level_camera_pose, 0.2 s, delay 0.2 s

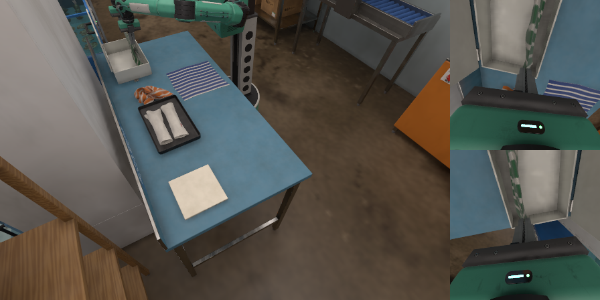R -669 772 1579, -9 99 -5, -87 -11 -48, 2. L -562 769 1386, -11 99 -4, 88 11 47, 2. Base. Camera 967, -1 80 60, 100 1 0
R333693645491599495413489452002 L360692597489599496588511547002 B500500500

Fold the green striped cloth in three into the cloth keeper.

R328700642488599494413487452005 L354699594488599495587513547000
